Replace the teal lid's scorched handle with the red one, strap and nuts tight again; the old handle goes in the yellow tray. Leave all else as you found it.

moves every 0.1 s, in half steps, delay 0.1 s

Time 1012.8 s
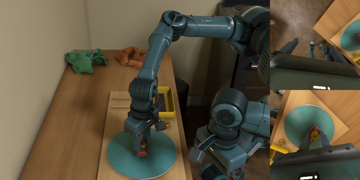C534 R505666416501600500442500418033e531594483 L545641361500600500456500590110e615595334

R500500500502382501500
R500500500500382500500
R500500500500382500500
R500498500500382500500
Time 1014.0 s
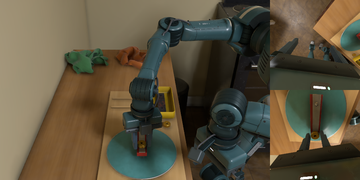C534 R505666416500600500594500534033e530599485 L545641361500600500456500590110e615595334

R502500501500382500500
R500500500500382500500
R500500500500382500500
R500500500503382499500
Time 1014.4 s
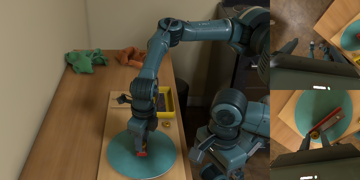C534 R505666416500600500537500593033e530600486 L545641361500600500456500590110e615595334

R499500502502382501500
R500500500502390501487
R500500500500430500500
R501500498500472500500
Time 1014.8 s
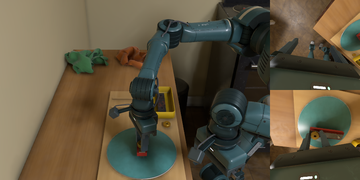C534 R505665416500600500457500590028e529602486 L545641361500600500456500590110e615595334

hold
R500500500500508500500
R500500500500548500493
R500500500500590500504
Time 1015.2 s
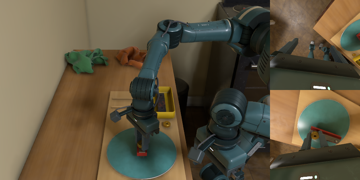C534 R505665416500600500447500585026e529602486 L545641361500600500456500590110e615595334

R500500500498614499500e501488498
R501500498498620499500
R501500498498620499500
R500500500498620499500
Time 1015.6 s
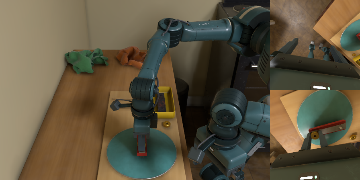C534 R505665416500600500517500599026e530600485 L545641361500600500456500590110e615595334

R500500500497620501500
R500500500499618502500
R500500500499620502500
R500500500497620501500
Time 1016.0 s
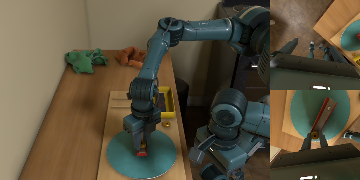C534 R505666416500600500585500552026e530599485 L545641361500600500456500590110e615595334

R500500500497620501500e501486498
R500500500499620502500
R500500500500620500500
R498500499500618500500
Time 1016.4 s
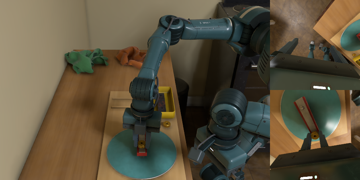C534 R505666416500600500595500470026e530597485 L546641361500600500456500590110e615595334

R498500499500620500500
R498500499499618502500
R498500499499620502500
R500500500497620501500
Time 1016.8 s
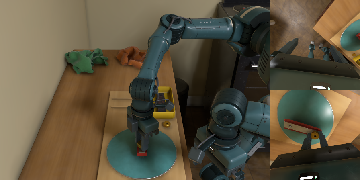C534 R505666416500600501531500405026e530596484 L546641361500600500456500590110e615595334

R500500500497618501500
R500500500498620499500
R498500499498618499500e504482493
R498500499500620500500
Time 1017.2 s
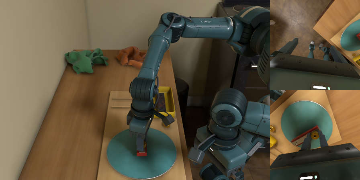C534 R505666416500600500458500409026e531595484 L545641361500600500456500590110e615595334

R498500499499618502500
R499500502499610502500
R499500502499572502500
R500500500500530500500
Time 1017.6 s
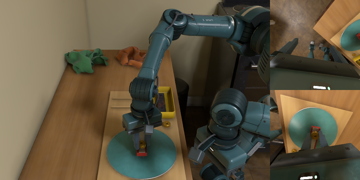C534 R505666416500600500405500469026e531591483 L545641361500600500456500590110e615595334

hold
hold
R500500500500498500510
R500500500500488500507
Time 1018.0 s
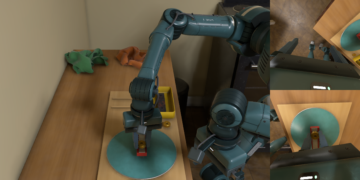C534 R505666416500600500402500482026e532591483 L545641361500600500456500590110e615595334

R500500500500450500500
R500500500500412500500
R500500500500388500500
R500500500502382501500
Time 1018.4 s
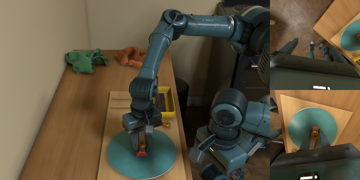C534 R505666416500600500412500452033e531592483 L545641361500600500456500590110e615595334

R500502500502380501500
R500500500500380500500
R499500502501382498500
R500500500502380501500
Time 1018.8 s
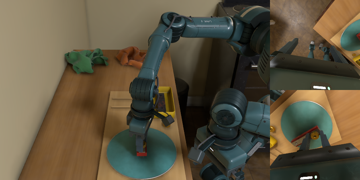C534 R505666416500600500478500402033e531595484 L545641361500600500456500590110e615595334

R501500498502382501500
R500500500502382501500
R500500500500382500500
R500500500501380498500
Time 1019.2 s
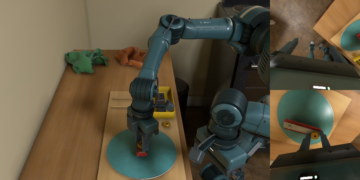C534 R505666416500600500558501419033e530597484 L546641361500600500456500590110e615595334

R500500500501380498500
R500500500502380501500e500500500
R500500500500380500500
R500500500500380500500
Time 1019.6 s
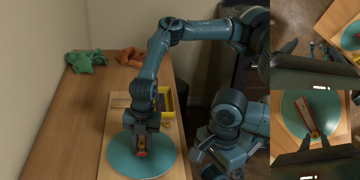C534 R505666416500600500600500490033e530599485 L545641361500600500456500590110e615595334

R500502500500382500500
R500500500502382501500
R500500500502380501500
R500500500500380500500
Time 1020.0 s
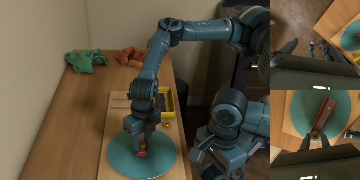C534 R505666416500600500573500568033e530600485 L545641361500600500456500590110e615595334

R500500500501382498500
R500500500503380499500
R501500498502380501500
R500500500500388500487
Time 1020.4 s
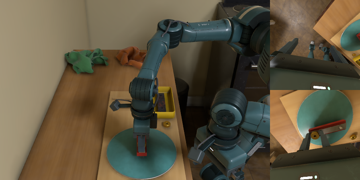C534 R505666416500600500496500600033e530601486 L545641361500600500456500590110e615595334

R499500502500428500500
R500500500500472500500
hold
R501500498500508500500
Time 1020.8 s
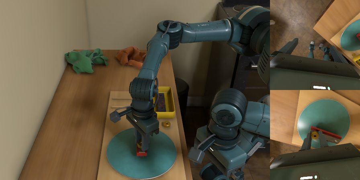C534 R505666416500600500446500584026e529602486 L545641361500600500456500590110e615595334

R500500500500548500494e501490498
R500500500500590500500
R500500500500614500500
R500500500500620500500
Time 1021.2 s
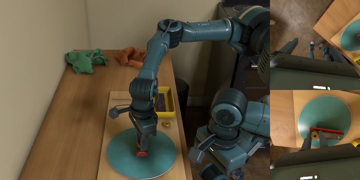C534 R505666416500600500475500597025e530601486 L545641361500600500456500590110e615595334

R500500500500620500500
R500500500497620501500
R500500500497618501500
R500500500497620501500e500490500
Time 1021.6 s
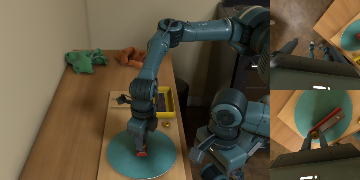C534 R505666416500600500556500583025e530600485 L545641361500600500456500590110e615595334

R500500500500618500500
R500500500500618500500
R500500500499618502500
R500500500499620502500
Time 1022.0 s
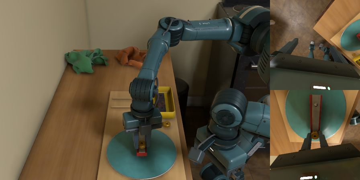C534 R505666416500600500599500513025e530599485 L546641361500600500456500590110e615595334

R500500500497620501500
R500500500497618501500e501486498
R500500500499620502500
R500500500500620500500
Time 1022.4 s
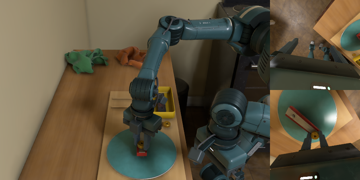C534 R505666416500600500575500434025e530597485 L545641361500600500456500590110e615595334

R500500500500620500500
R500500500500620500500
R500500500498620499500
R500500500497618501500
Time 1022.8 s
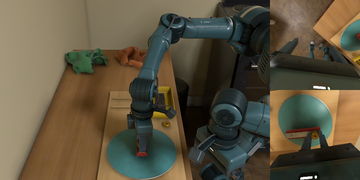C534 R505666416500600500499500400025e530596484 L545641361500600500456500590110e615595334

R500500500499620502500
R500500500499622502500e503486495
R500500500498620499500
R500500500497610501500
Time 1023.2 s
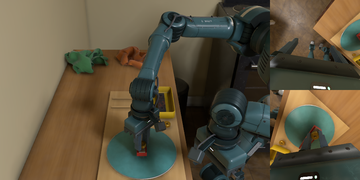C534 R505666416500600500424500435025e531594483 L545641361500600500456500590110e615595334

R500500500499572502500
R500500500500530500500
hold
hold
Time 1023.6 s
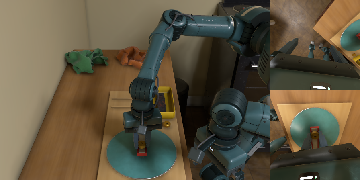C534 R505666416500600500402500482025e531592483 L545641361500600500456500590110e615595334

R500500500500498500510
R500500500500488500508
R500500500500452500500
R500500500500412500500
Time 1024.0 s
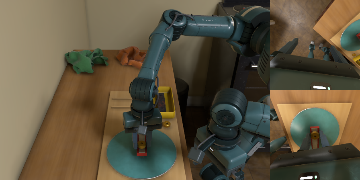C534 R505666416500600500402500479033e531592483 L545641361500600500456500590110e615595334

R500500500500388500500
R500500500502382501500
R499500502502380501500
R500500500502382501500e499504502
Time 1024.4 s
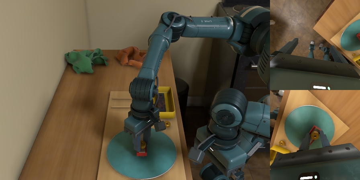C534 R505666416500600500440500420033e531595484 L545641361500600500456500590110e615595334

R500500500501380498500
R501500498500380500500
R500502500500380500500
R499500502502380501500
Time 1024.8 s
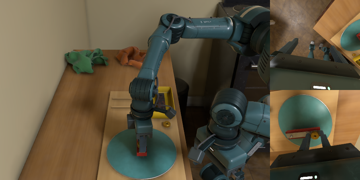C534 R505666416500600500520500402033e530596484 L545641361500600500456500590110e615595334

R500500500502380501500
R500500500502380501500
R500500500500380500500
R500500500501380498500
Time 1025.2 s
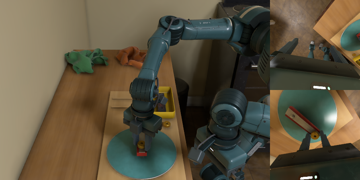C534 R505666416500600500587500451033e530598485 L546641361500600500456500590110e615595334

R500500500503380499500
R501500498502382501500e501498498
R501500498500380500500
R500500500500382500500
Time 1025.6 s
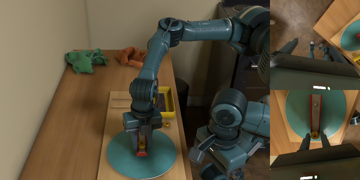C534 R505666416500600500594500533033e530599485 L545641361500600500456500590110e615595334

R499500502500382500500
R500500500502382501500
R500500500503380499500
R500500500503380499500
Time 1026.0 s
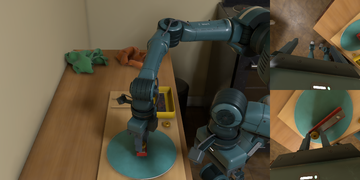C534 R505666416500600500538500593033e530601486 L545641361500600500456500590110e615595334

R500500500500380500500
R500500500500388500487
R500500500500428500500
R500500500500472500500
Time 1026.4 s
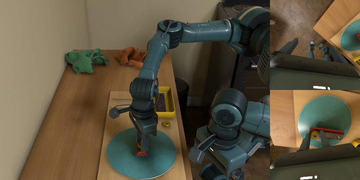C534 R505666416500600500457500590033e529602486 L545641361500600500456500590110e615596334

R500500500500494500500
R500500500500506500500
R500500500500548500493
R500500500500592500504e500492496
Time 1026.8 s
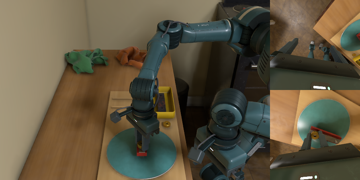C534 R505666416500600500446500584026e529602486 L545641361500600500456500590110e615596334

R500500500500616500500
R500500500498618499500
R500500500498618499500
R500500500497618501500
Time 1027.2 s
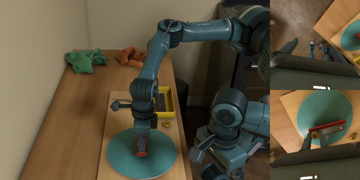C534 R505666416500600500517500599026e530601486 L546641361500600500456500590110e615595334

R500500500499620502500e501490498
R500500500500620500500
R500500500500618500500
R500500500497620501500
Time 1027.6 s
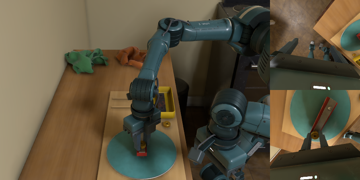C534 R505666416500600500585500553026e530600485 L546641361500600500456500590110e615595334

R500500500497620501500
R500500500500620500500e503490499
R500500500500620500500
R500500500500620500500
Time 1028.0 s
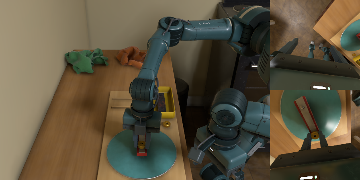C534 R505666416500600500596500471026e530599485 L545641361500600500456500590110e615595334

R500500500500620500500
R500500500500618500500
R500500500497618501500e501486498
R500500500497620501500
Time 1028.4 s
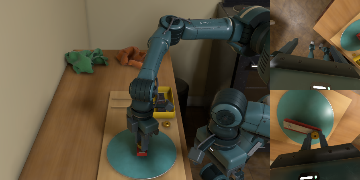C534 R505666416500600501541500409026e530597484 L545641361500600500456500590110e615595334

R500500500500620500500
R500500500498620499500
R500500500498618499500
R500500500500618500500
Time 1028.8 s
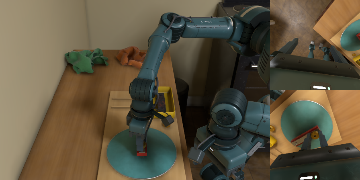C534 R505666416500600500459500409026e531595484 L545641361500600500456500590110e615595334

R500500500499620502500
R500500500499612502500e503486495
R500500500500572500500
R500500500500528500500
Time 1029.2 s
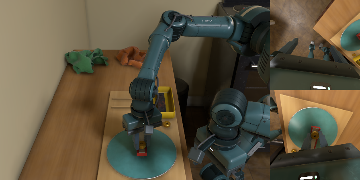C534 R505666416500600500405500469026e531593483 L545641361500600500456500590110e615595334

hold
hold
R500500500500498500510
R500500500500488500507
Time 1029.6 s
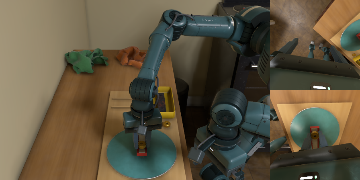C534 R505666416500600500402500481026e531592483 L545641361500600500456500590110e615595334

R500500500500450500500
R500500500500410500500
R500500500500388500500
R500500500500380500500
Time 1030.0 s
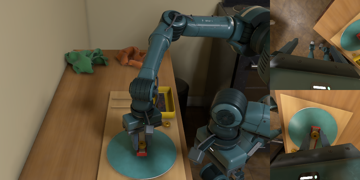C534 R505666416500600500413500451033e531593483 L545641361500600500456500590110e615595334

R500500500502378501500
R500500500502380501500
R500502500502378501500
R500500500500380500500
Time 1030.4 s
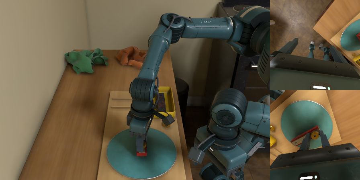C534 R505666416500600500481500402033e530596484 L545641361500600500456500590110e615595334

R500500500501378498500e499504497
R500500500503380499500
R501500498502376501500
R501500498500378500500
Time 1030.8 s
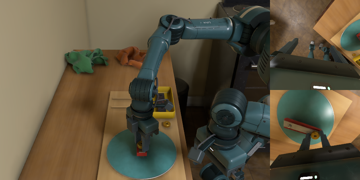C534 R505666416500600501562500421033e530597484 L545641361500600500456500590110e615595334

R500500500500380500500
R500500500500380500500
R500500500500380500500
R500500500502378501500
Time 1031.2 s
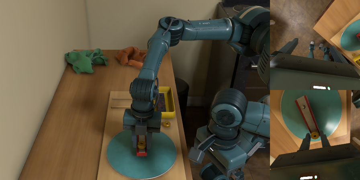C534 R505666416500600500600500496033e530599485 L545641361500600500456500590110e615595334

R499500502502380501500
R500500500503380499500
R500500500501380498500
R500502500500380500500e499502502
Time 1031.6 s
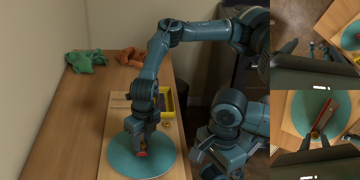C534 R505666416500600500568500574033e530601486 L545641361500600500456500590110e615595334

R500502500500378500500
R500500500502376501500
R500500500502378501500
R500500500500388500484
